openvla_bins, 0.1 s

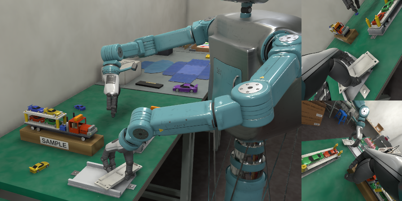R -136 41 1236, -1 94 35, -4 35 -94, 10, tips 15 29 125, 15 65 126, 6 44 75. L -95 216 1008, -1 93 36, 78 23 -58, 47, tips 15 -16 124, 24 -77 125, 6 -77 125. Base. Camera 589, 1 -93 -36

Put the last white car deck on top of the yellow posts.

128 128 128 128 128 128 154 128 117 128 130 138 127 127 142 144 128 128 128 128 128 128 86 128 128 128 128 128 128 128 128 128 128 128 128
